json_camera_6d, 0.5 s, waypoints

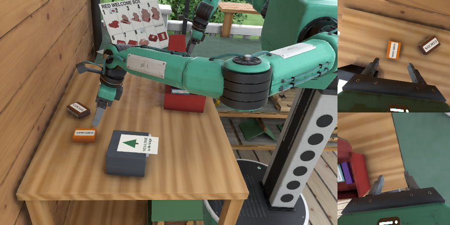R 95 -299 1366, -34 78 52, 0 -55 83, 60. L -226 3 878, -42 77 48, -8 -56 82, 83. Base. Camera 605, 8 -83 -55
{"right": {"position": [0.095, -0.299, 1.366], "rotation": [-0.941, -0.284, -0.184, 0.003, -0.551, 0.835], "gripper": 0.060}, "left": {"position": [-0.226, 0.003, 0.878], "rotation": [-0.904, -0.306, -0.298, -0.083, -0.560, 0.824], "gripper": 0.083}, "base": [0.000, 0.000, 0.000]}

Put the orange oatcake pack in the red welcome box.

{"right": {"position": [0.095, -0.299, 1.366], "rotation": [-0.941, -0.285, -0.184, 0.003, -0.550, 0.835], "gripper": 0.060}, "left": {"position": [-0.242, 0.033, 0.895], "rotation": [-0.901, -0.314, -0.301, -0.084, -0.553, 0.829], "gripper": 0.072}, "base": [0.000, 0.000, 0.000]}
